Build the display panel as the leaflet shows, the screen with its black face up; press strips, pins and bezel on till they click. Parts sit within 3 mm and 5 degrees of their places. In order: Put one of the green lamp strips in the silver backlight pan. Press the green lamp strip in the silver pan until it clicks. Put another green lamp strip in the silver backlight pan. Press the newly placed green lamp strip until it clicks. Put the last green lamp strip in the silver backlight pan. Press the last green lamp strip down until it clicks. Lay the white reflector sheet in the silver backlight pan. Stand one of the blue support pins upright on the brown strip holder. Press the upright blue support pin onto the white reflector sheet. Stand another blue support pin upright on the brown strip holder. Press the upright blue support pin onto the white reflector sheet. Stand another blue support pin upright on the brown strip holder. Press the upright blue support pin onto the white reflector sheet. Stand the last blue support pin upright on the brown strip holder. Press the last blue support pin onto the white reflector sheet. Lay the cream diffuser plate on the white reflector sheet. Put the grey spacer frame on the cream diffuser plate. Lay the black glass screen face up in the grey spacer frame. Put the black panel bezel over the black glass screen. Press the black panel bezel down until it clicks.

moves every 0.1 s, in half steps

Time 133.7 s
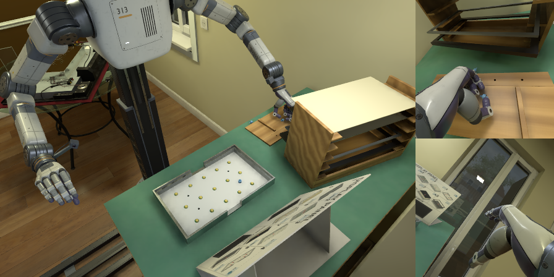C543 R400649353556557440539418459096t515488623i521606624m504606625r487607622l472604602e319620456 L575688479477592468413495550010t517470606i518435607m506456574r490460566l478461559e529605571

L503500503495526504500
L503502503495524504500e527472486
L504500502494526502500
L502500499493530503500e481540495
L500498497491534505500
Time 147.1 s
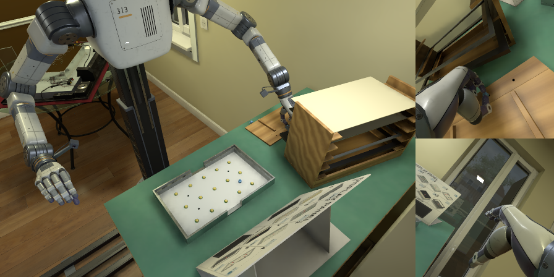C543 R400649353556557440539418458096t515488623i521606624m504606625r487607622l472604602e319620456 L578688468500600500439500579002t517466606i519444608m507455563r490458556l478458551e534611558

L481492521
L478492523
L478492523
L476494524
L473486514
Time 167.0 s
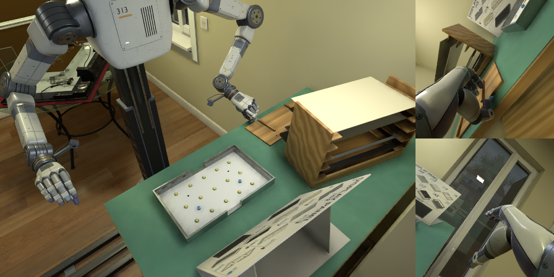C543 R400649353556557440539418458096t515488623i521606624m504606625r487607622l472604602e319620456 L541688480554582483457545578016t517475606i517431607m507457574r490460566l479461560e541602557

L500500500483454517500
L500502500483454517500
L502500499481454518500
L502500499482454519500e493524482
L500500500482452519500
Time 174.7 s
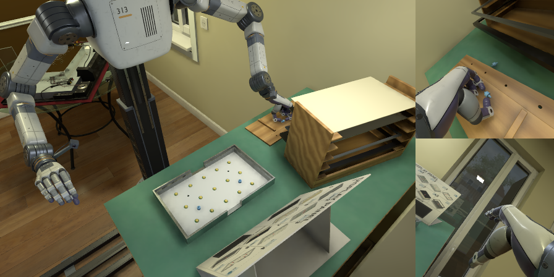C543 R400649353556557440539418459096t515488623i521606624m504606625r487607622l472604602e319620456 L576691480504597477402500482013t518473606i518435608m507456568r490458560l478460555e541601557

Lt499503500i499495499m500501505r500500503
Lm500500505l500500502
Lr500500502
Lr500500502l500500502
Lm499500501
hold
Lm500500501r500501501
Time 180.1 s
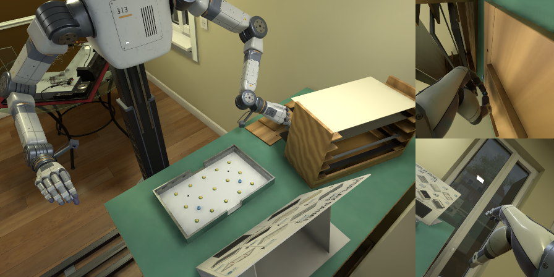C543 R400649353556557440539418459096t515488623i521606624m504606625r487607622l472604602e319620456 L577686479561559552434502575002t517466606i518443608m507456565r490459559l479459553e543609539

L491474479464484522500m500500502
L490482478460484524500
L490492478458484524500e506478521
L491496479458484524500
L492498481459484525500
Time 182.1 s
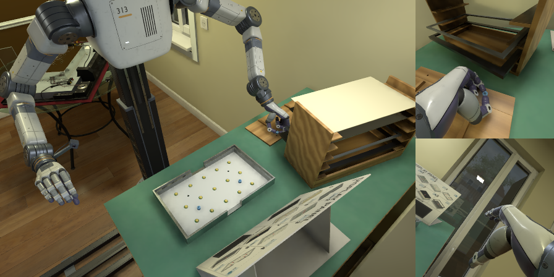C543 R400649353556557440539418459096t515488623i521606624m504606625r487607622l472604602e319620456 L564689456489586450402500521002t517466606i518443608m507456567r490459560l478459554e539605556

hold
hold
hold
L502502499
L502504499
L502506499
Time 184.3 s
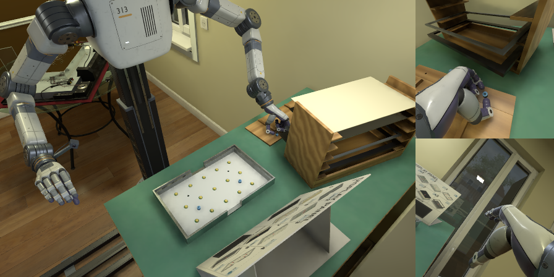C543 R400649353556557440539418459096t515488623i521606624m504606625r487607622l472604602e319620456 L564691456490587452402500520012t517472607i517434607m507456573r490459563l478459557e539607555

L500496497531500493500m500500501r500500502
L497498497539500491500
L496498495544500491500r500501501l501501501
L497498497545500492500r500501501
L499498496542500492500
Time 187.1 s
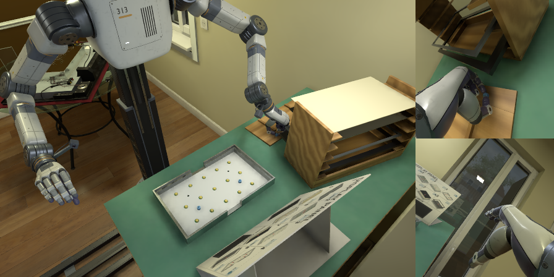C543 R400649353556557440539418459096t515488623i521606624m504606625r487607622l472604602e319620456 L565691457500600500402500521003t517468607i518444609m507456574r490460566l478461560e543609539

hold
Lt501496498i501504498m500500497r500500497l501499497
Lm500500497r500500497
Lm500500497r500500497l500500498
Lt500497499m500500497r500500497l500500498
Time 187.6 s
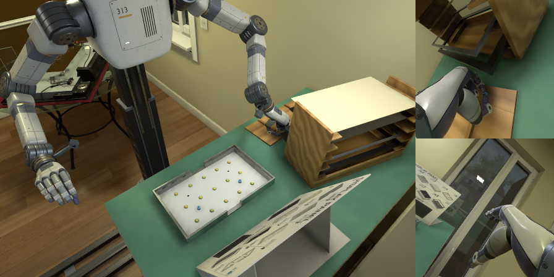C543 R400649353556557440539418459096t515488623i521606624m504606625r487607622l472604602e319620456 L565691457500600500402500521001t518466606i519443608m507456569r490460561l479460556e543609539

Lt500496499i501506497m500500497l500500498
Lt500493497i502509495m500500497r500499498l500499498
Lt500490495i502511493m500500497r500499498l500499498
Lr500499498l500499498
Lt501489495i501512493m500499498r500499498l500499498
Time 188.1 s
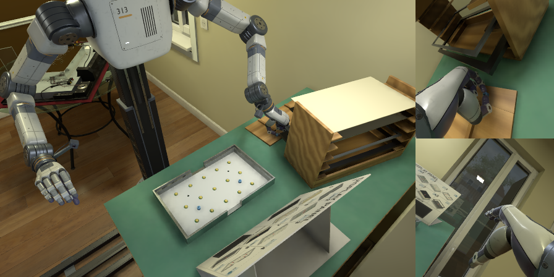C543 R400649353556557440539418459096t515488623i521606624m504606625r487607622l472604602e319620456 L565691457500600500402500521001t518466606i519444608m507456565r490459558l478459553e543609539

hold
Lr499499499
hold
L500500500
L500496500m500500499r500499499l500500499
L500492500
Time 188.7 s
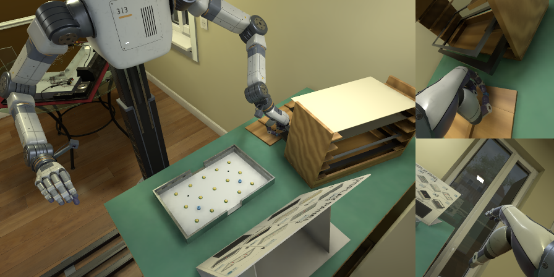C543 R400649353556557440539418459096t515488623i521606624m504606625r487607622l472604602e319620456 L565690457500600500402500521001t518466606i520444609m507455563r490458556l478458551e543609539

L500486500
L495486504
L488486510
L480486516
L474486518
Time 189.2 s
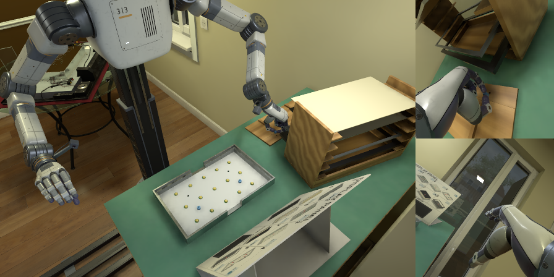C543 R400649353556557440539418458096t515488623i521606624m504606625r487607622l472604602e319620456 L562687459500600500402500521001t518466606i520444609m507455562r490457556l478458551e544607541

L469478507
L463466486500502500500
L453462464500510500500
L441472445500522500500
L433486436500530500500e500516462
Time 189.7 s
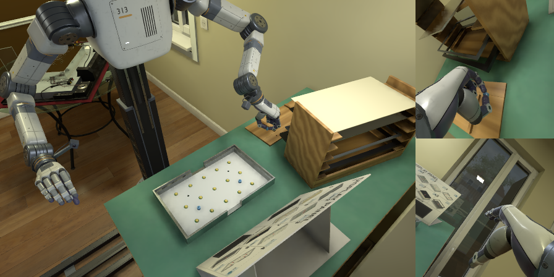C543 R400649353556557440539418459096t515488623i521606624m504606625r487607622l472604602e319620456 L552680454500600500404500528001t518466606i520444609m507455562r490457556l478458551e544608540

L430494436500536500500e499516457
L427496435500538500500e498516456
L429496437500538500500
L429494437500538500500
L429496437500538500500
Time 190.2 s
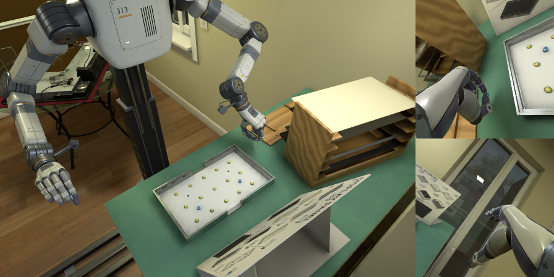C543 R400649353556557440539418459096t515488623i521606624m504606625r487607622l472604602e319620456 L533678438501600500418500557001t518466606i520444609m507455562r490457556l478458551e542613528

L430496436500538500500
L429496434498538501500e493512444
L435502435500532503500e491510441
L446510436500526500500
L460516440500516500500
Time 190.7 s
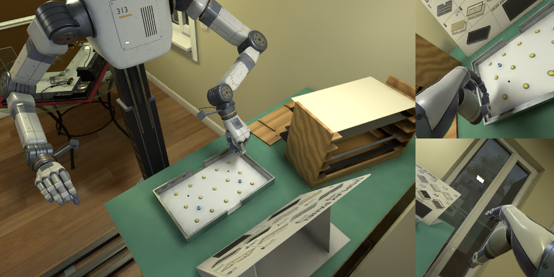C543 R400649353556557440539418458096t515488623i521606624m504606625r487607622l472604602e319620456 L517678421500600500438500579001t518466606i520444609m507455562r490457556l478458551e539617514

L471522444
L478526451498502501500
L486530460
L490528475
L496522488
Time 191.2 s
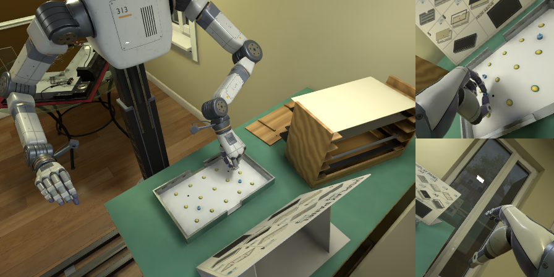C543 R400649353556557440539418458096t515488623i521606624m504606625r487607622l472604602e319620456 L511685410500600500441500581001t518466606i520444609m507455562r490457556l478458551e533622504

L497514497500500500500
hold
hold
hold
L502502499
L502504499
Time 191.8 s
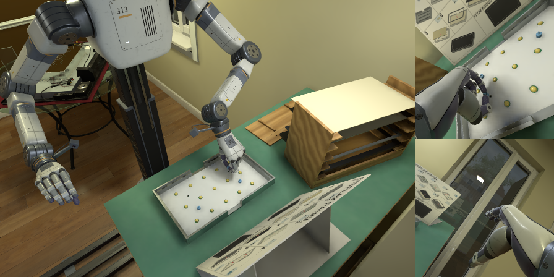C543 R400649353556557440539418458096t515488623i521606624m504606625r487607622l472604602e319620456 L511687409500600500441500581001t518466606i520444609m507455562r490457556l478458551e533622503

L500506500
L501508502
L501508502
L500508500
L500506500t501490496i502512492
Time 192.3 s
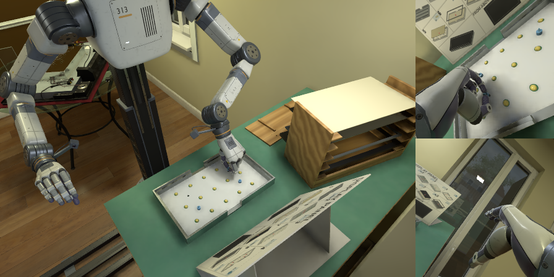C543 R400649353556557440539418459096t515488623i521606624m504606625r487607622l472604602e319620456 L511689409500600500441500581001t518466606i519444609m507455562r490457556l478458551e532623503

L500504500
hold
hold
L500504500t501488494i503514490e503496497
L500506500t502483491i504518487
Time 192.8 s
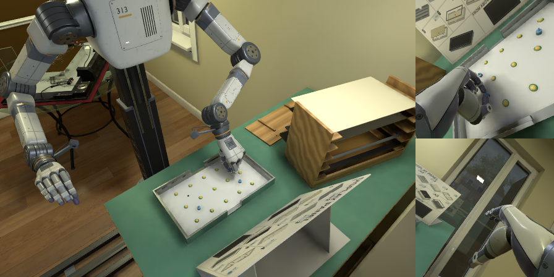C543 R400649353556557440539418459096t515488623i521606624m504606625r487607622l472604602e319620456 L511689409500600500441500581001t518466606i519444608m507455562r490457556l478458551e532623503

L503510500i504518486
L501512502t502482491i504519486
L501514502
L501518502
L501520502
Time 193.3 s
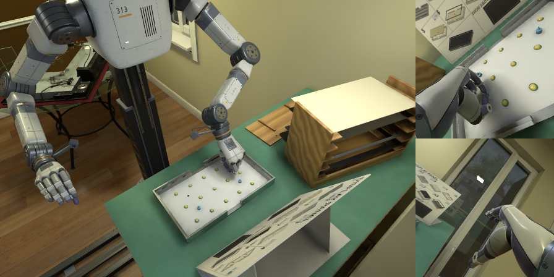C543 R400649354556557440539418459096t515488623i521606624m504606625r487607622l472604602e319620456 L511690409500600500441500581001t518466606i519444608m507455562r490457556l478458551e532623503

L503520503
L503516503
L503516503
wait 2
L501510502t501491496i502511494
L500504500500500500500t500500501i500501500
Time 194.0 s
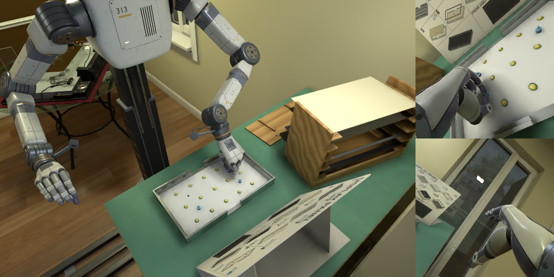C543 R400649353556557440539418459096t515488623i521606624m504606625r487607622l472604602e319620456 L511691409500600500441500581001t518466606i519444608m507455562r490457556l478458551e532623503

L500502500t500502500i500498500
Lt500505500i500496500
L500500500t500509501i499489499m500501503r500501502l500501501
L500496500m500501507r500503503l501503503
L499490498t500502500i499494500m500501509r500502506l500501504
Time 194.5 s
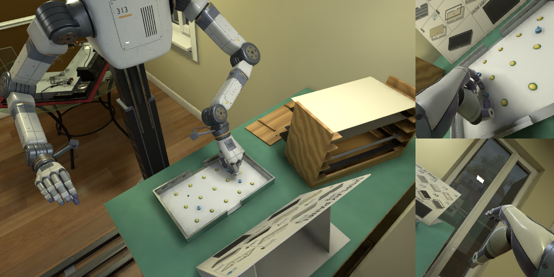C543 R400649353556557440539418459096t515488623i521606624m504606625r487607622l472604602e319620456 L511690409500600499441501581015t518475607i518434608m507456567r490460558l478460553e532623503

L500486500t500498499r500501504l501501503
L499480506500498500500i500501500m499500505r500500503l501500506
L497476513500496500500r500500502
L495466519497494500500m500500502r500500502
L496458527497490500500r500500502l500500501e515490519
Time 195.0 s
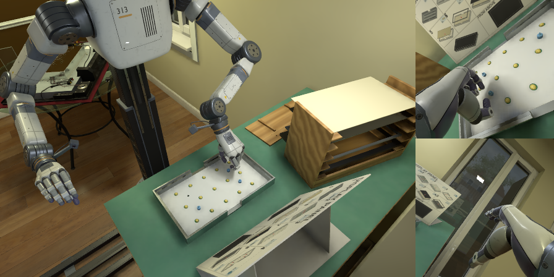C543 R400649353556557440539418458096t515488623i521606624m504606625r487607622l472604602e319620456 L510684412500600498439502579012t518472606i517434608m506457574r490460563l479460559e533622505

L508454535496484501500r500500502
L525458544494476502500r500500502
L551472554491468502500r500500502
L573486562490460503500
L587494564488454502500e517484569
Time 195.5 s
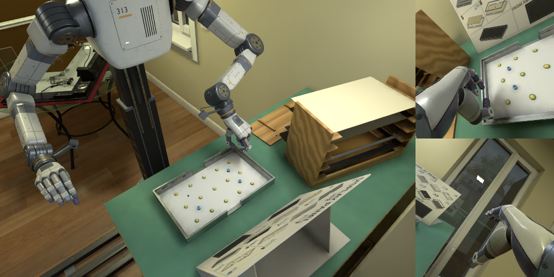C543 R400649353556557440539418459096t515488623i521606624m504606625r487607622l472604602e319620456 L522676425500600491420505559012t518472606i518434608m506457574r490460566l478461559e537620517

L590494564488454502500
L588494565488454502500
L588496565487454503500
L588498565487454503500e509478557
L587500564487454503500e509476549
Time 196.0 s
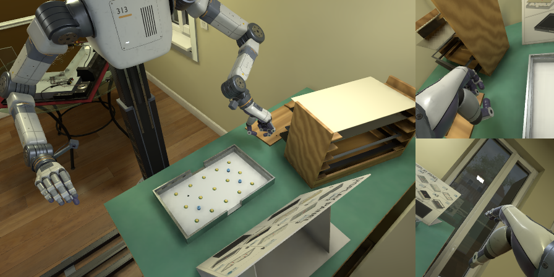C543 R400649353556557440539418459096t515488623i521606624m504606625r487607622l472604602e319620456 L545675441503598480403508521012t518472606i518434608m506457574r490460566l478461559e540615534

L587502564488454502500e505478545
L587506564488454502500e503482542
L587510564488456502500e502482537
L586512562488456502500
L587514564488456502500
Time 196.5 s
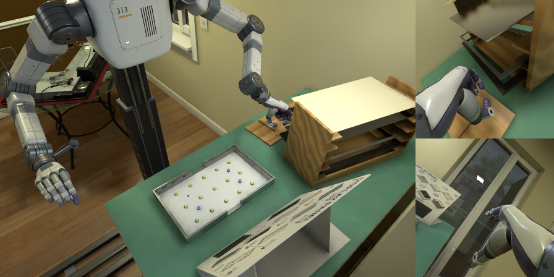C543 R400649353556557440539418459096t515488623i521606624m504606625r487607622l472604602e319620456 L567677456511595472402506481012t518472606i518434608m506457574r490460566l478461559e541610544

L587514564488456502500
L587516564488456504500
L584516560490456503500e502490512
L572522542491468502500e503496500
L562528522494480499500
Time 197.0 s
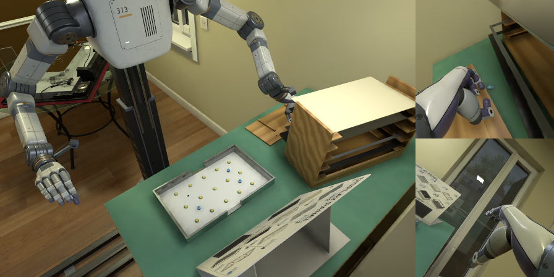C543 R400649353556557440539418459096t515488623i521606624m504606625r487607622l472604602e319620456 L588682470519593468414500449012t518472606i518434608m506457574r490460566l478461559e541608548

L549532507
L540532499
L530526496
L520520497
L512510498
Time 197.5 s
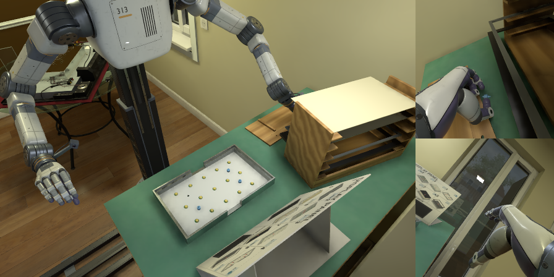C543 R400649353556557440539418458096t515488623i521606624m504606625r487607622l472604602e319620456 L597688470520593468415500447012t518472606i518434608m506457574r490460566l478461559e540611544

hold
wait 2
L500506500500506500500
L502510499500510500500
L503516500500510500500
L501518502
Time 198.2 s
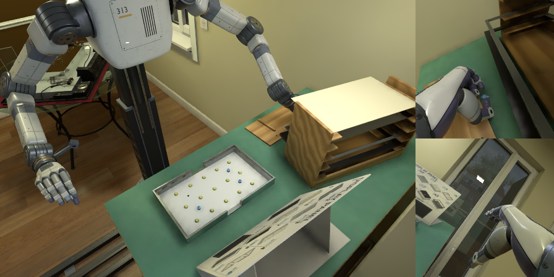C543 R400649353556557440539418459096t515488623i521606624m504606625r487607622l472604602e319620456 L597690469518593467412500452012t518472606i518434608m506457574r490460566l478461559e540612544

L500518500
L499512498
L500508500
L501506502
hold
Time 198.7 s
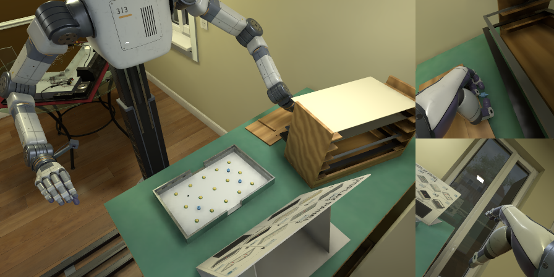C543 R400649353556557440539418458096t515488623i521606624m504606625r487607622l472604602e319620456 L597693469518593467412500452012t518472606i518434608m506457574r490460566l478461559e539613543

hold
Lt499495500i500505500
hold
Li500505500
Li501505500
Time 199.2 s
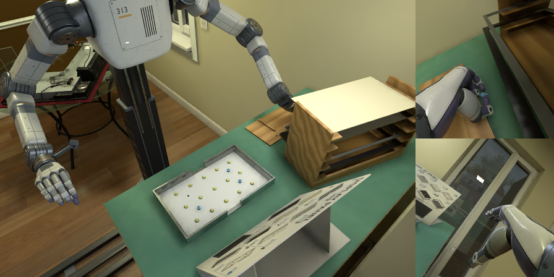C543 R400649353556557440539418458096t515488623i521606624m504606625r487607622l472604602e319620456 L597693469518593468412500452005t518468606i518439608m507457574r490460566l478461559e539613543

Li501505500
Lt500498500i501505500
Lt499497500i500505500
Lt500500499i500501499
Lt500498498i501503497m500500498r500500498l501500499
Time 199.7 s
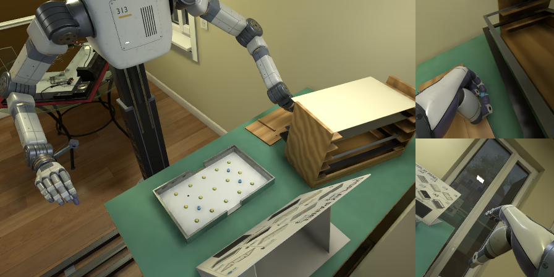C543 R400649353556557440539418459096t515488623i521606624m504606625r487607622l472604602e319620456 L597693469518593468412500452002t518467606i519443608m507457574r490460566l478461559e539613543

Lt500497498i501503497m500500497r500500497l501500497
L500502500t500497499i500503499m500500497
Lt500499500m500500497r500500497
Lm500500497r500500497l500500498
Lt500498499m500500497
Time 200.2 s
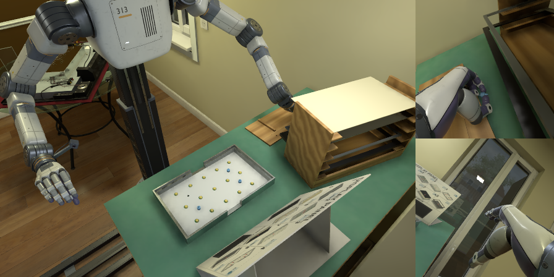C543 R400649353556557440539418459096t515488623i521606624m504606625r487607622l472604602e319620456 L597693469518593467412500452001t518466606i519444608m507456569r490460561l479460555e539613543

Lm500500497r500499498l500499498
hold
L500500500i501504498m500499498r500499498l500499498
L500496500m500499498
L500488500500502500500i501503498r500499498
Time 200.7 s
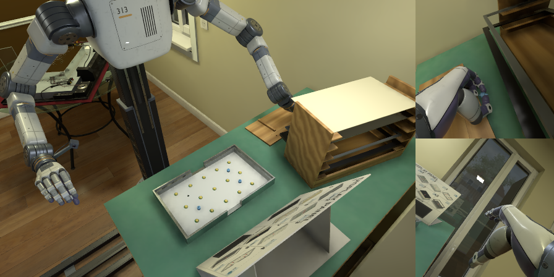C543 R400649353556557440539418458096t515488623i521606624m504606625r487607622l472604602e319620456 L597693469518593467412500452001t518466606i519444608m507455565r490459559l479459553e539613543

L498474501t499499500i500502499m499500500r500499500
L494462505500510500500m500501502l500500501
L483458508500522500500r500500501
L471466515500534500500t500499499r500500501e511446552
L459482520500544500500
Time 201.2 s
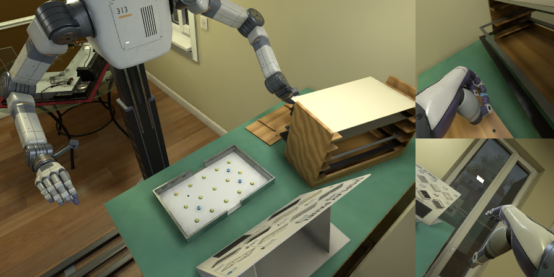C543 R400649353556557440539418459096t515488623i521606624m504606625r487607622l472604602e319620456 L593684472512593465405501468001t517466606i518444608m507457567r490458560l478459554e541606551

L455496524500550500500
L453504525500552500500
L452506523500550503500
L450510524500550503500
L456514522500544500500
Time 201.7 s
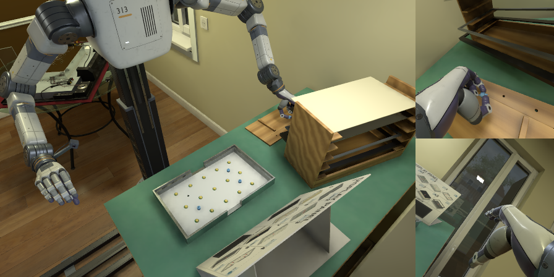C543 R400649353556557440539418459096t515488623i521606624m504606625r487607622l472604602e319620456 L580686478496593464401500512001t518466606i518444608m507457567r490458560l478459554e541594563

L464520519500532500500
L474522513500520500500
L488522507
L496516501
L500512500
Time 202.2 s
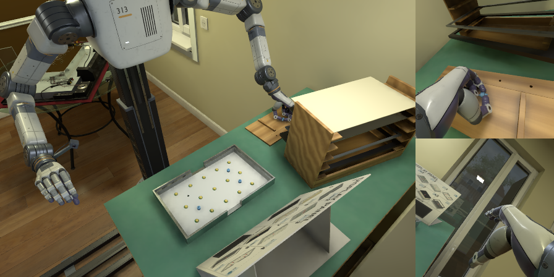C543 R400649353556557440539418459096t515488623i521606624m504606625r487607622l472604602e319620456 L575691480491593464403500524001t518466606i518444608m507457567r490458560l478459554e540593565

L502506499
hold
hold
hold
Li500501500
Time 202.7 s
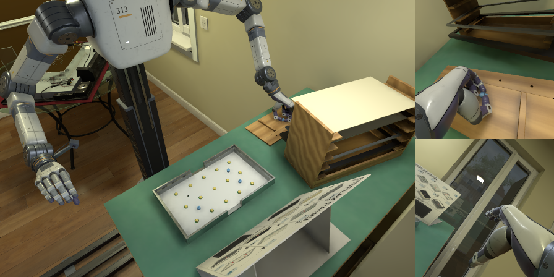C543 R400649353556557440539418459096t515488623i521606624m504606625r487607622l472604602e319620456 L576691480492593464403500524001t518466606i518444608m507457567r490458560l478459554e540594565

Lt500501500i500501500
Lt500502500i500498500
Lt500505501i500496499
Lt500510501i499489499m500500502r500500502l500500501
Lt500507501m500500504l500500502
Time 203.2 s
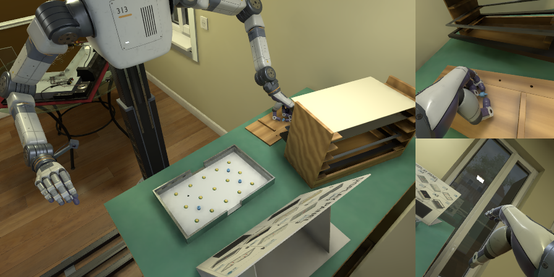C543 R400649353556557440539418458096t515488623i521606624m504606625r487607622l472604602e319620456 L576691480492593464403500524012t518473607i518436608m507457568r490458561l478459554e540594565

Lt500503500i499494500m500500505r500500503
Lm500500504l500500502
Lm500500503r500500502
Lr500500502l500500502
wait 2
L500498500507502497500t499498499i500501499r500501501l501502502
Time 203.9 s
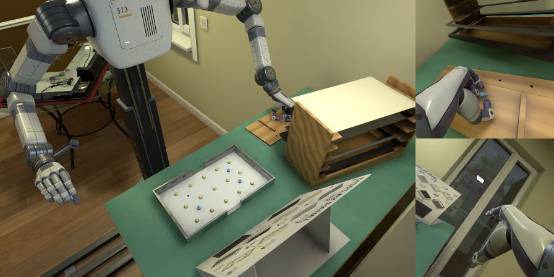C543 R400649353556557440539418459096t515488623i521606624m504606625r487607622l472604602e319620456 L576691480492593464403500524015t518474607i517432608m507457574r490459565l478459558e540594565

L502498499518504493500t500496499i501504499m500500498r500501499l501501500
L500496497531506488500t500496499m500500497r500500497l501500498
L500496497540508483500t500497499m500500497
L499496498546510481500t500501500i500500501m500500502r500501502l500501502
L500498500549510481500t500499500i500502500m500500501r500501502l500501501
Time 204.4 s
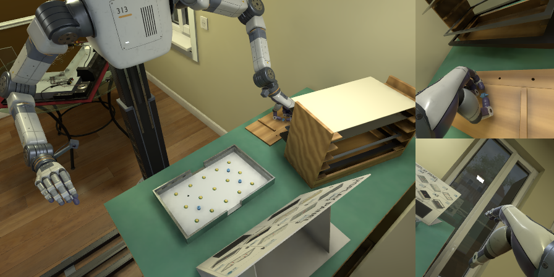C543 R400649353556557440539418458096t515488623i521606624m504606625r487607622l472604602e319620456 L576690481502600491405504530009t517470605i518436607m507457571r490459563l479460557e542596560

L499500498549510481500t500501500i500500501m500500503r500500503l500501502e510526458
L499500498549510481500t500500501i499499501l500500501
L500500497548508480500
L500500497546508481500
L500500497546510481500
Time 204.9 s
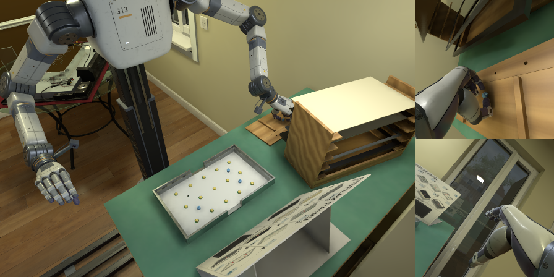C543 R400649353556557440539418458096t515488623i521606624m504606625r487607622l472604602e319620456 L577690482519593531408505540010t517471607i517435608m507457574r490459566l479461559e543604549

L500502500546510481500
L499502498546508481500
L500502497548508480500
L500502497549510481500
L499500498545510482500e495524445
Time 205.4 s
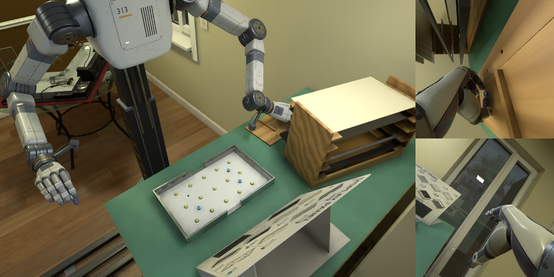C543 R400649353556557440539418458096t515488623i521606624m504606625r487607622l472604602e319620456 L577689483537568563413502549010t517471607i517435608m507457574r490459566l479461559e542612535

L499502498533506486500
L500504500518504491500
hold
L500502500502500499500
hold
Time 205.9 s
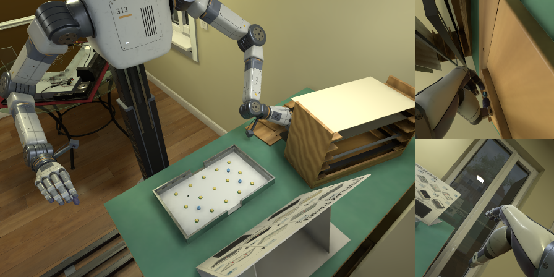C543 R400649353556557440539418459096t515488623i521606624m504606625r487607622l472604602e319620456 L578689483544554572415500552010t517471607i517435608m507457574r490459566l479461559e541615529

hold
Lt501495500i501505500
hold
Li501506500
Li500506500
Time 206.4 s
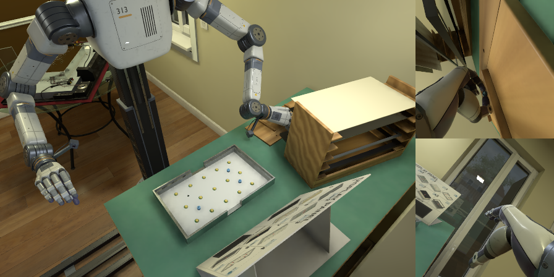C543 R400649353556557440539418459096t515488623i521606624m504606625r487607622l472604602e319620456 L577689483544554572414500552004t517467607i518440608m507457574r490459566l479461559e541615529

Li500506500
Lt500502500i500501499
Lt500500499i500502498m500500499r500500499l500500499
Lt501498498i501503497m500500497r500500497l501500497
hold
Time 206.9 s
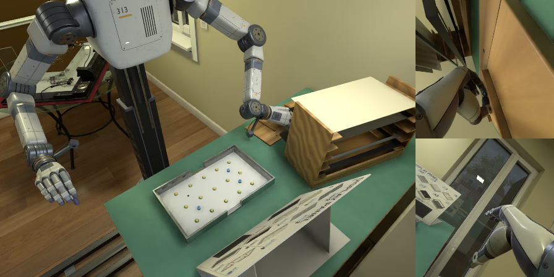C543 R400649353556557440539418459096t515488623i521606624m504606625r487607622l472604602e319620456 L578689483543554572414500552002t517467606i518443608m507457573r490459565l479461558e541615529

Lt501497499i501504499m500500497r500500497
Lt500498499m500500497r499500497l500500498
Lt500497499m500500497l500500498
Li500504498m500500497r500500497l500500498
Lm500500497l500499498
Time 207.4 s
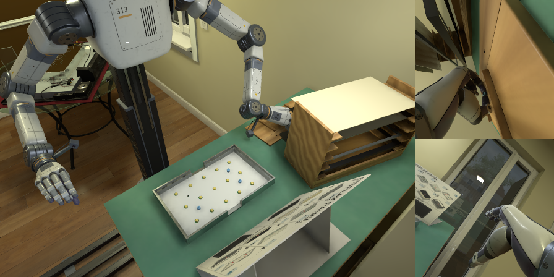C543 R400649353556557440539418459096t515488623i521606624m504606625r487607622l472604602e319620456 L578689483544554572414500552001t518466606i519443608m507457568r490460560l479461555e541615529

L501500502m500500497r500499498
L501496502m500499498l500499499
L499488498498500501500i501504499l500499499
L498476494493498503500t500499499i500503499m500500501r500499500
L496468488481496508500r500500501l501500501
